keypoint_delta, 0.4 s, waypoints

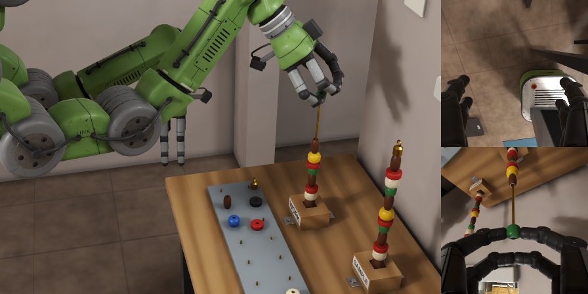R 201 557 1037, 63 76 -17, 27 0 96, 13, tips 18 -15 131, 18 14 131, -18 6 128, -18 -6 128. L -108 839 1318, 0 100 0, 3 0 -100, 126, tips 18 74 147, 18 -74 147, -18 -74 147, -18 74 147. Base. Camera 843, 0 54 84, 100 0 0

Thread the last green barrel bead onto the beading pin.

R499531500504499511498499488t500509495i500485492m500493496r500507496 L500500500i500500500m500500500 B500500500
